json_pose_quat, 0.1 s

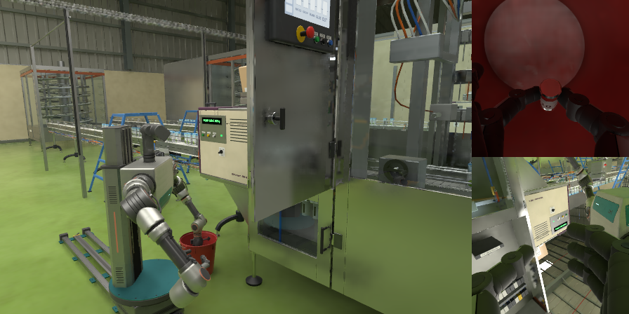R 381 -488 632, -1 100 1, -100 -1 5, 36, tips 0 -27 145, 23 26 147, 0 26 147, -23 27 147. L 212 472 143, 0 1 -100, 38 -92 0, 14, tips 0 16 144, 23 -77 145, 0 -16 146, -23 -87 142. Base. Camera 613 -1653 1248, -5 98 -17, 100 5 -2
{"right": {"position": [0.381, -0.488, 0.632], "rotation": [0.488, -0.487, 0.508, 0.516], "gripper": 0.036, "thumb": [0.000, -0.027, 0.145], "index": [0.023, 0.026, 0.147], "middle": [0.000, 0.026, 0.147], "ring": [-0.023, 0.027, 0.147]}, "left": {"position": [0.212, 0.472, 0.143], "rotation": [0.003, -0.981, -0.194, -0.001], "gripper": 0.014, "thumb": [0.000, 0.016, 0.144], "index": [0.023, -0.077, 0.145], "middle": [0.000, -0.016, 0.146], "ring": [-0.023, -0.087, 0.142]}, "base": [0.000, 0.000, 0.000]}

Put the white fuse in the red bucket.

{"right": {"thumb": [0.000, -0.028, 0.145], "ring": [-0.023, 0.026, 0.147]}, "left": {"position": [0.212, 0.472, 0.098], "rotation": [0.005, -0.981, -0.194, -0.004], "gripper": 0.000, "thumb": [0.000, -0.009, 0.131], "index": [0.023, -0.077, 0.146], "middle": [0.000, 0.022, 0.122], "ring": [-0.023, -0.089, 0.140]}}
